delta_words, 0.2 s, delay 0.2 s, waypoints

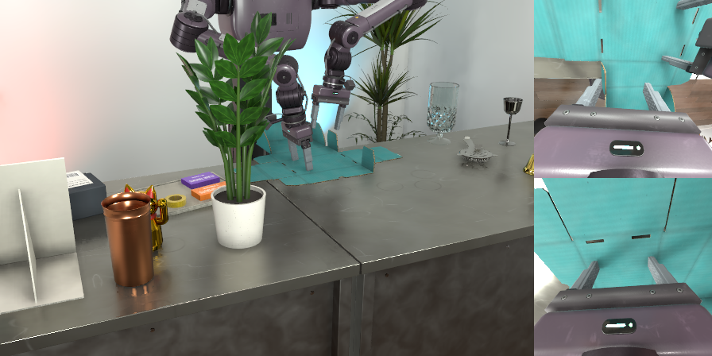R 97 587 1682, 17 98 7, -38 0 92, 89. L 178 512 1812, -17 98 -7, -91 -18 -37, 75. Base. Camera 603, 0 36 93, 100 1 0

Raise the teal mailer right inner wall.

R down 9 away 1 tipaway 0 L right 114 up 5 near 17 tipaway 1 tipright 2 open 12 B500500500
